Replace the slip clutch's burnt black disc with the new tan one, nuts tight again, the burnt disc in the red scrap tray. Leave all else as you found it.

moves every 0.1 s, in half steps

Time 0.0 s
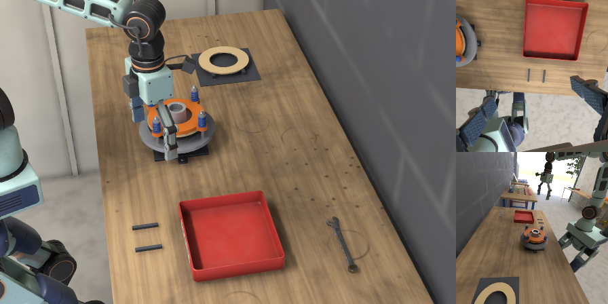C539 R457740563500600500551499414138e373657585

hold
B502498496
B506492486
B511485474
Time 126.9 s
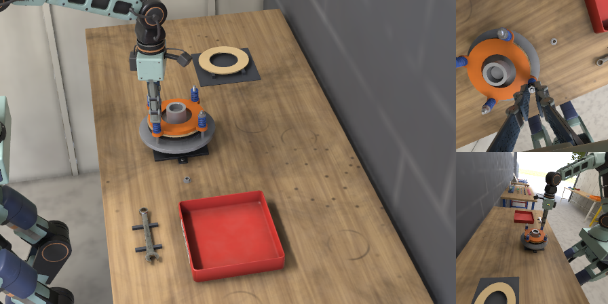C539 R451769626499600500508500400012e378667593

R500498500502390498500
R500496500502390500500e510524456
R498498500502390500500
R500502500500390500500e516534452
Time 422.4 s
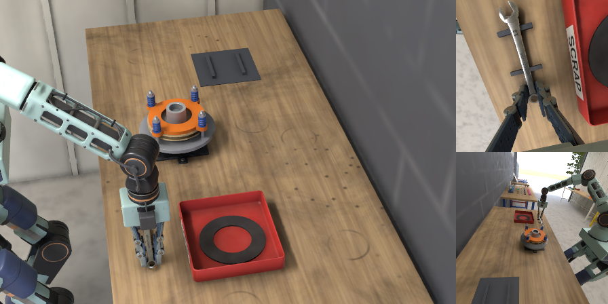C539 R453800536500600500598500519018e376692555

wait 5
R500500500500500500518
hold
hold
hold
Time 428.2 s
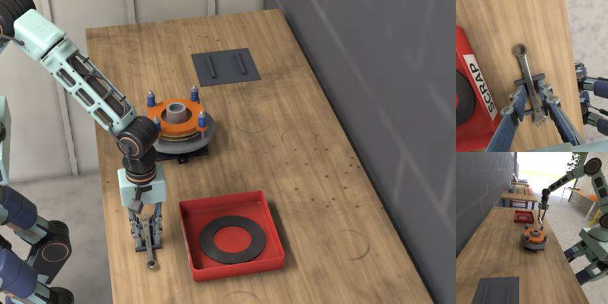C539 R450799551500600500402500481026e388678583

hold
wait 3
R500498500500500500474
R500496500
R500496500
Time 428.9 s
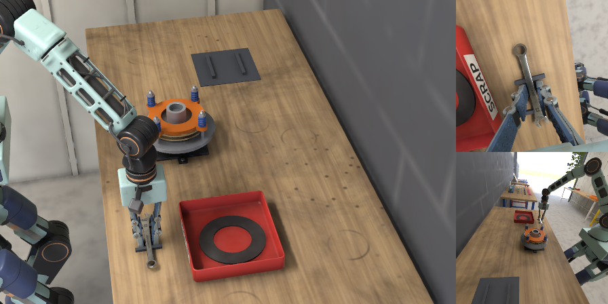C539 R450799551500600500402500481015e388678583

hold
hold
R500478500
R500452498
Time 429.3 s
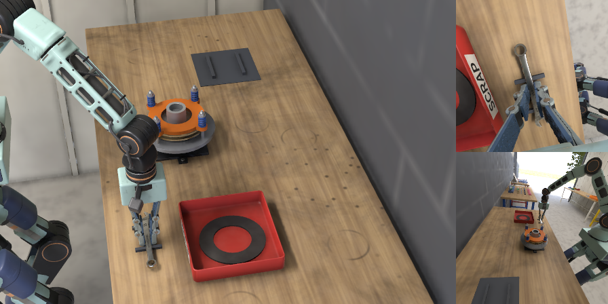C539 R450797551500600500402500481012e387677583

R500420498
R502396500
R502382502
R501384504
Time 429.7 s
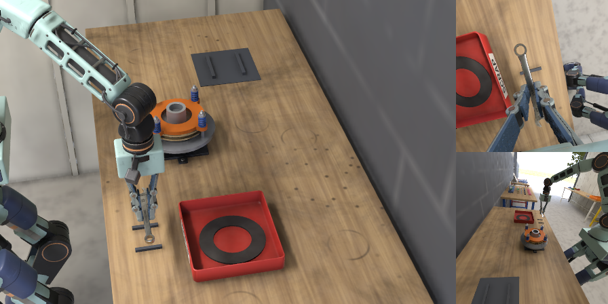C539 R450776551500600500402500481012e380670589

R495406517500486500500
R490430534500468500500
R485460551500440502500
R481478566502414502500
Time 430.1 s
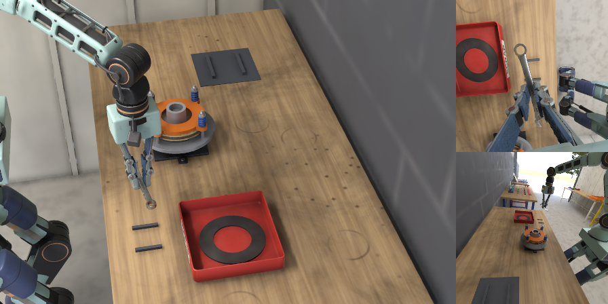C539 R448760558500600499410500457012e373665595

R479492577502402500500
R476500581502402500500e463482523
R476504583500400502500
R476504581500402500500
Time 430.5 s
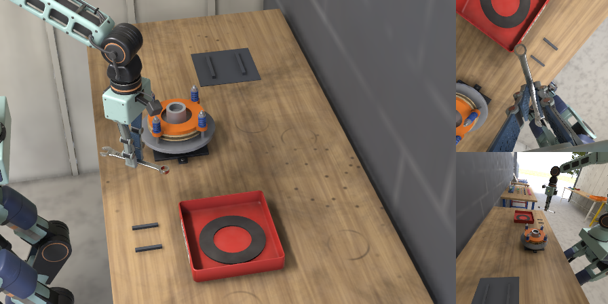C539 R443760576500600499464499407012e365660601

R477502585502402500500
R476502583502402502500
R476504583502400502500
R476504583502400500500
